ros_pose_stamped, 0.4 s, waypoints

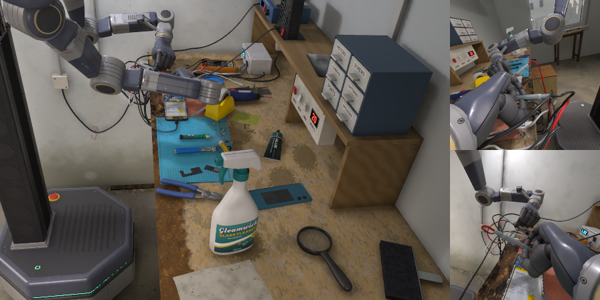R 401 85 56, -52 45 -73, 8 87 48, 0, tips 17 38 104, 18 57 108, 7 45 62, -10 43 56, -22 42 51. L 347 188 62, -37 -41 -83, -28 90 -33, 0, tips 12 -39 104, 19 -58 107, 7 -45 62, -10 -43 56, -22 -41 51. Base. Camera 326 -1208 754, 18 79 -59, 98 -16 8
right_pose: {position: {x: 0.4008, y: 0.0853, z: 0.0561}, orientation: {x: 0.029, y: -0.928, z: -0.249, w: 0.274}}
right_gripper: {position: 0.0000}
right_thumb: {thumb_x: 0.0172, thumb_y: 0.0380, thumb_z: 0.1043}
right_index: {index_x: 0.0185, index_y: 0.0574, index_z: 0.1079}
right_middle: {middle_x: 0.0068, middle_y: 0.0447, middle_z: 0.0624}
right_ring: {ring_x: -0.0100, ring_y: 0.0431, ring_z: 0.0556}
right_little: {little_x: -0.0219, little_y: 0.0417, little_z: 0.0510}
left_pose: {position: {x: 0.3467, y: 0.1878, z: 0.0620}, orientation: {x: 0.101, y: -0.952, z: 0.194, w: 0.216}}
left_gripper: {position: 0.0000}
left_thumb: {thumb_x: 0.0116, thumb_y: -0.0392, thumb_z: 0.1038}
left_index: {index_x: 0.0191, index_y: -0.0576, index_z: 0.1074}
left_middle: {middle_x: 0.0065, middle_y: -0.0450, middle_z: 0.0624}
left_ring: {ring_x: -0.0101, ring_y: -0.0430, ring_z: 0.0557}
left_little: {little_x: -0.0217, little_y: -0.0414, little_z: 0.0513}
base: {forward: 0.0000, left: 0.0000, turn_left: 0.000}

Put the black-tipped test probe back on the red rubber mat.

right_pose: {position: {x: 0.4174, y: 0.0944, z: 0.0627}, orientation: {x: 0.011, y: -0.946, z: -0.224, w: 0.236}}
right_thumb: {thumb_x: 0.0218, thumb_y: 0.0615, thumb_z: 0.0878}
right_index: {index_x: 0.0245, index_y: 0.0324, index_z: 0.0879}
right_middle: {middle_x: 0.0068, middle_y: 0.0448, middle_z: 0.0624}
right_ring: {ring_x: -0.0101, ring_y: 0.0434, ring_z: 0.0553}
right_little: {little_x: -0.0211, little_y: 0.0408, little_z: 0.0510}
left_pose: {position: {x: 0.3701, y: 0.2127, z: 0.0619}, orientation: {x: 0.218, y: -0.954, z: 0.156, w: 0.136}}
left_gripper: {position: 0.0004}
left_thumb: {thumb_x: 0.0213, thumb_y: -0.0627, thumb_z: 0.0866}
left_index: {index_x: 0.0244, index_y: -0.0320, index_z: 0.0874}
left_middle: {middle_x: 0.0066, middle_y: -0.0450, middle_z: 0.0623}
left_ring: {ring_x: -0.0102, ring_y: -0.0433, ring_z: 0.0554}
left_little: {little_x: -0.0213, little_y: -0.0414, little_z: 0.0513}
base: {forward: 0.0001, left: -0.0001, turn_left: 0.000}
